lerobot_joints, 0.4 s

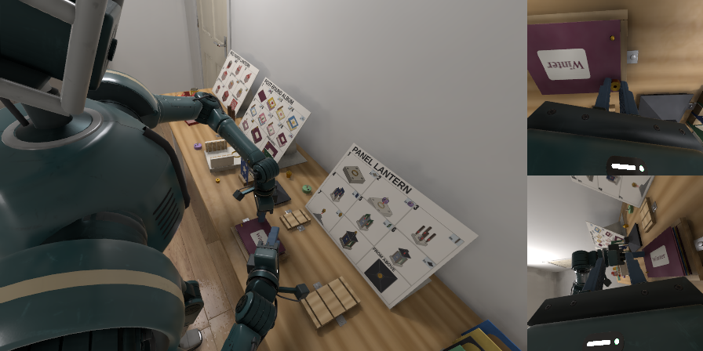R joints -9 30 -33 126 50 -24 -131, 360 -7 170, 56 81 -19, 3 -25 -97, 36. L joints 64 42 -94 107 -114 77 -121, 388 163 52, -1 1 -100, 16 99 1, 16. Torso joints 473. Base. Camera 164 -336 714, 31 69 -66, 93 -35 7
{"right_j1.pos": -9.5, "right_j2.pos": 29.9, "right_j3.pos": -32.7, "right_j4.pos": 126.0, "right_j5.pos": 50.0, "right_j6.pos": -24.3, "right_j7.pos": -130.5, "right_grip.pos": 33, "left_j1.pos": 64.2, "left_j2.pos": 42.3, "left_j3.pos": -93.8, "left_j4.pos": 106.8, "left_j5.pos": -114.4, "left_j6.pos": 76.7, "left_j7.pos": -121.0, "left_grip.pos": 14, "t1.pos": 472.8, "forward.pos": 0.0, "left.pos": 0.0, "turn_left.pos": 0.0}

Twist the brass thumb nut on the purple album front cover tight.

{"right_j1.pos": -9.5, "right_j2.pos": 29.9, "right_j3.pos": -32.8, "right_j4.pos": 126.0, "right_j5.pos": 50.0, "right_j6.pos": -24.3, "right_j7.pos": -130.5, "right_grip.pos": 33, "left_j1.pos": 66.2, "left_j2.pos": 42.4, "left_j3.pos": -96.4, "left_j4.pos": 107.2, "left_j5.pos": -114.0, "left_j6.pos": 74.9, "left_j7.pos": -142.7, "left_grip.pos": 28, "t1.pos": 472.8, "forward.pos": -0.2, "left.pos": 0.1, "turn_left.pos": 0.0}
